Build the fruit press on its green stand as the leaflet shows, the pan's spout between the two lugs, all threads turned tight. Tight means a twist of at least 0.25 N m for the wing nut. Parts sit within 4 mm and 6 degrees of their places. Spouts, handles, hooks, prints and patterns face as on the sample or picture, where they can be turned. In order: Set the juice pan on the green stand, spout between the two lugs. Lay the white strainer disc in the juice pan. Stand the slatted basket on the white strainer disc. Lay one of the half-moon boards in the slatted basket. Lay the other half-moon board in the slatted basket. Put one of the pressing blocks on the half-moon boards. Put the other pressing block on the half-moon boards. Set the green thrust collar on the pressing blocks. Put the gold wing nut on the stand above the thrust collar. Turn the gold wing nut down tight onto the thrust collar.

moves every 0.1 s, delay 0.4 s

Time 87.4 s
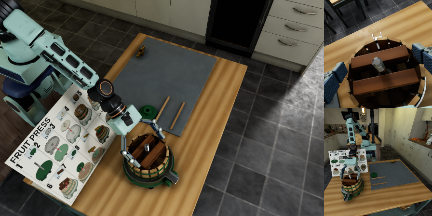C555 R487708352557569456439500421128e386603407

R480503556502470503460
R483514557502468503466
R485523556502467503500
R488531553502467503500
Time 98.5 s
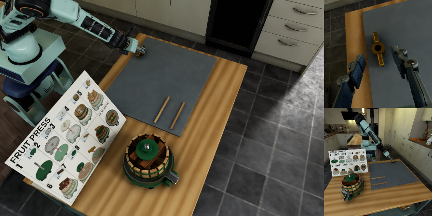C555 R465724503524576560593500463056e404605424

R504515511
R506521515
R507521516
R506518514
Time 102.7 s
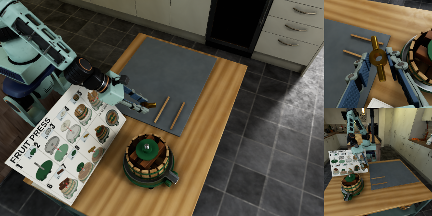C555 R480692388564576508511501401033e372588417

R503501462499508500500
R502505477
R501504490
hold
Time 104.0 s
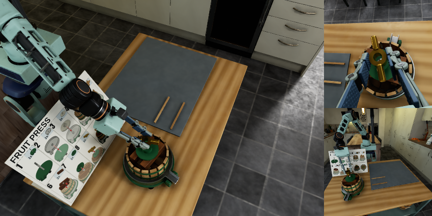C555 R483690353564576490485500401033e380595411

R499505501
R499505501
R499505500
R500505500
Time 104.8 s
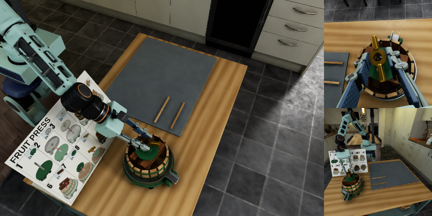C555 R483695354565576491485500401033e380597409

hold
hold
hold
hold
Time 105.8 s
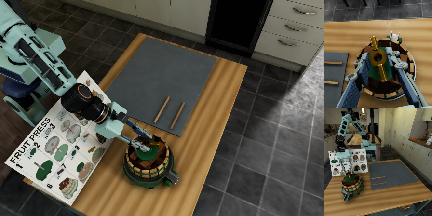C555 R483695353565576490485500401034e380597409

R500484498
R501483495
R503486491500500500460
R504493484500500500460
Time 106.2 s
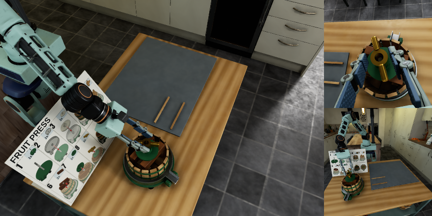C555 R483694354565576490485500401046e380597409

R505500479500500500460
R506504476500500500464
R503507479
R495513489500500500500
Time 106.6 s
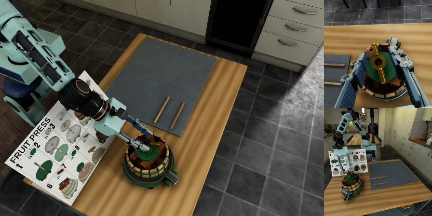C555 R484688352565576490485500401045e380596411

R488516500
R483515508
R480510514
R478505522
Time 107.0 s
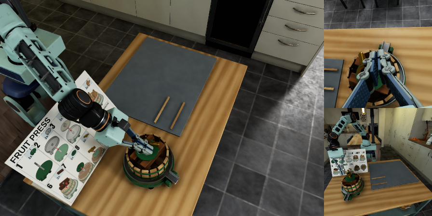C555 R486689342565576491485501401000e383602407

R481502529
R492500534
R505501536
R520500531
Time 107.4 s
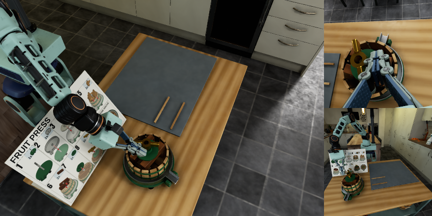C555 R479695345565576490485500401000e379600406

R530501521
R536501506
R536501493
R529500480
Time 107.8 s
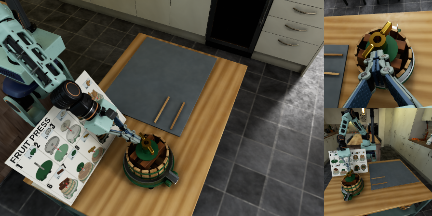C555 R475695358565575490484500401000e374593411

R519500470
R505500464e505520482
R491501465
R477501470
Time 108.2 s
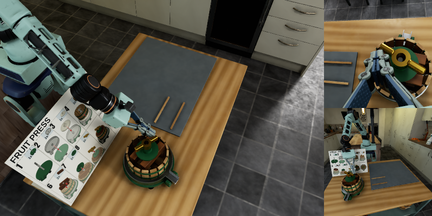C555 R489696362564576491485501401000e384596414

R468501481
R464500495
R465501509
R473501524
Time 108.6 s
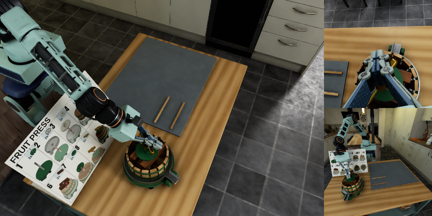C555 R493696349564576491485501401000e388604408

R484501532
R497501536
R512500534
R525500528
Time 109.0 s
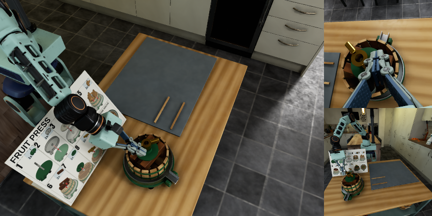C555 R478696346565576490485500401000e378599406

R533501517
R537501501
R534501487
R526500475
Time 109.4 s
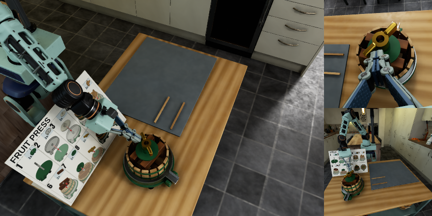C555 R476696360565576489484500401000e374593411

R513500467
R499500463
R486501466
R473501474
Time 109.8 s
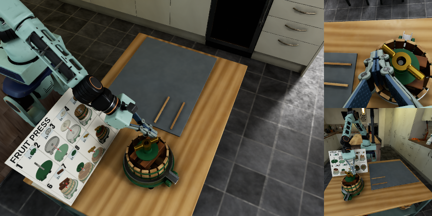C555 R491696362564576491485501401000e386598413

R466501487
R463501502e471484496
R467501512
R478500517
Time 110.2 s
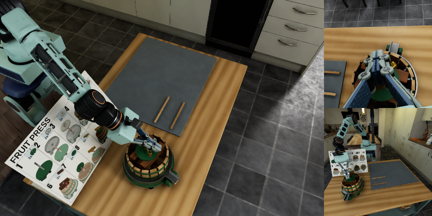C555 R492696347564576491485501401000e388605408

R489500515
R496501508
R499501502
hold
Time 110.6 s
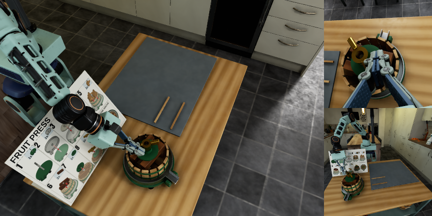C555 R477697346565575490485500401000e377599406

hold
R499500508
R499500516
R505499525
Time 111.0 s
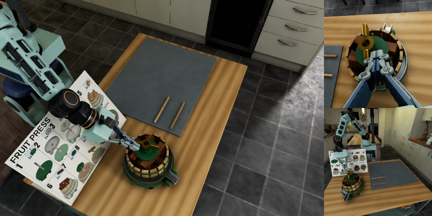C555 R474697350565576490485500401000e374596407

R513500530
R523500527
R531500518
R534501503
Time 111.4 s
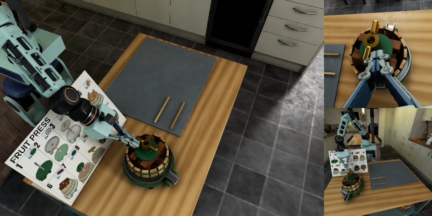C555 R474697354565576490484500401000e374595408

R533501491
R526501479
R518500470
R504500466
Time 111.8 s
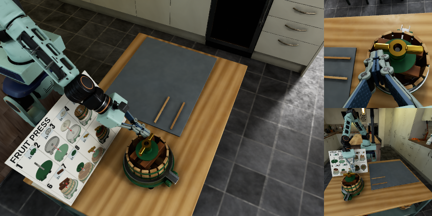C555 R484697364564576491485500401000e379594413

R493501467
R480501470
R471501479
R465501492
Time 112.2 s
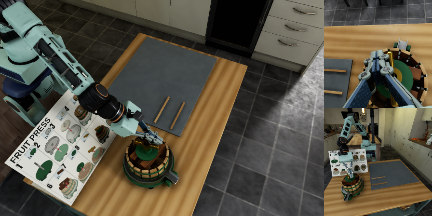C555 R494697356564576491485501401000e389602411

R465502505
R471501518
R479500528e478480508
R492500533
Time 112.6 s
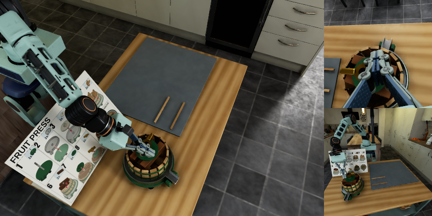C555 R487697344565576491485501401000e386604406

R503501534
R517501531
R527500523
R533500511
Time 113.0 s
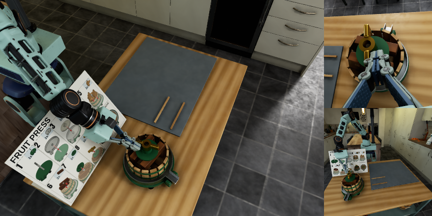C555 R474698351565575490485500401000e375596407

R535500499
R531501485
R524501475
R512500469
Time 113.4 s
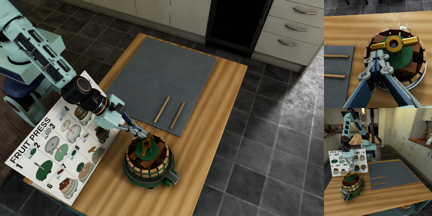C555 R482698364564576490485500401000e378593412

R500500466
R486501468
R476502472
R468502485
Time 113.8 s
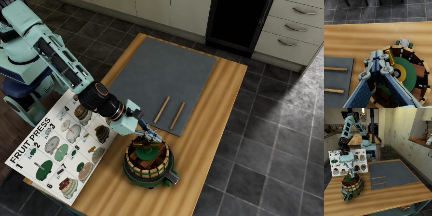C555 R493698358564576491485501401000e389601412

R466501497
R468501506
R477500512
R486501513
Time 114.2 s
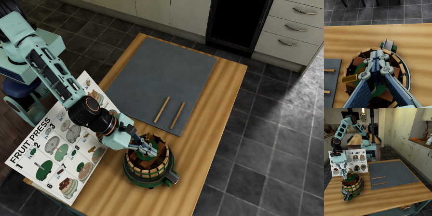C555 R488698344565576491485501401000e387605406

R493501510
R496501506
hold
hold
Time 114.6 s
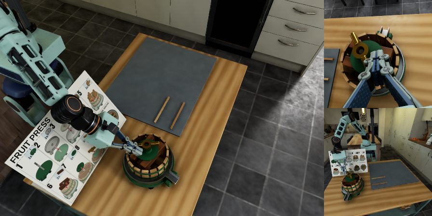C555 R476698347565575490485500401000e378599406

hold
R500500502
R499500504
R498500505
R498500506e495498500
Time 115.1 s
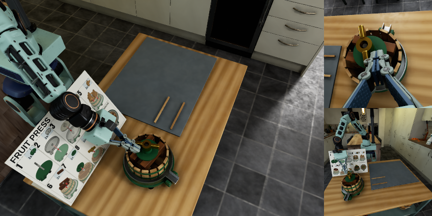C555 R474699349565576490485500401000e376597407

R498500507
R499500508
R500500509
R500500510
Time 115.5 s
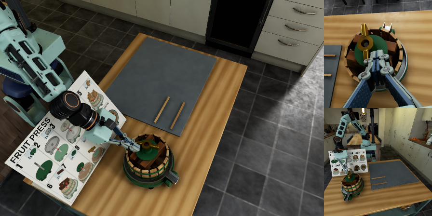C555 R474698350565576490485500401000e376597407

R500500510
R500500511
R501500512
hold
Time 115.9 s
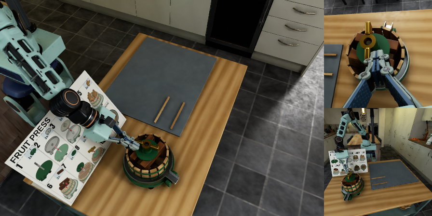C555 R473698352565576489484500401000e375596408

hold
R500499501500499500500
hold
hold
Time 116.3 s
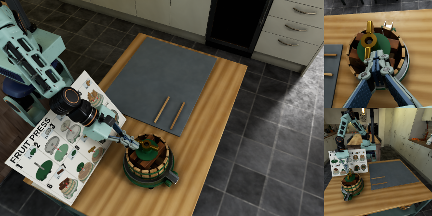C555 R473698352564576488483499401000e374595409

R501500503501499500500
hold
hold
R502497497501498500500
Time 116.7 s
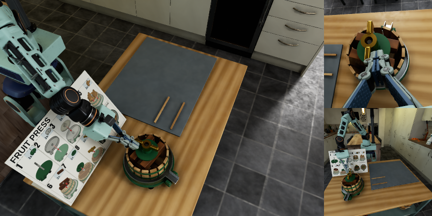C555 R473698352564576488483499401000e374595409

R502493492
R498484490
R492474492
R483461496
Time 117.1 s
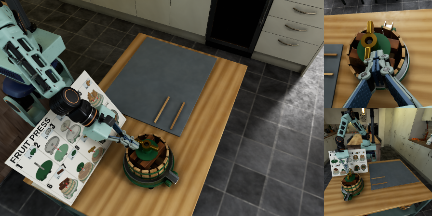C555 R473698352564576489484500401000e374595408

R477454501500500500540
R475454505500501500540
R478457506500500500540
R483468505501500500540
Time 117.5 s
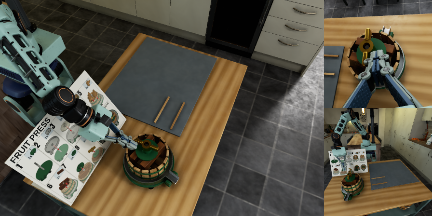C555 R471690349565576491485500401000e374594410

R489480503501500500535
R495491501
hold
hold
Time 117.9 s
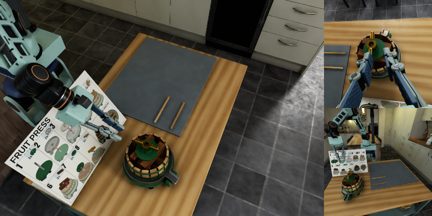C555 R461670351565575490485500401032e367584420

hold
hold
R500499500
hold
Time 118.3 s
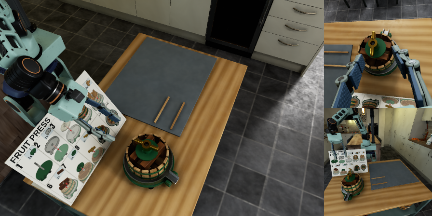C555 R459667352565576491485500401060e364582423

hold
hold
hold
hold
hold
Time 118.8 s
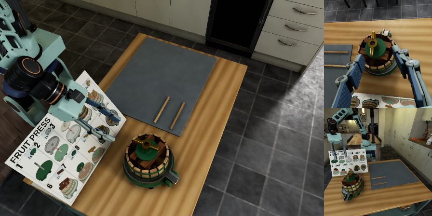C555 R459667351565576491485501401060e364582423

hold
hold
hold
hold
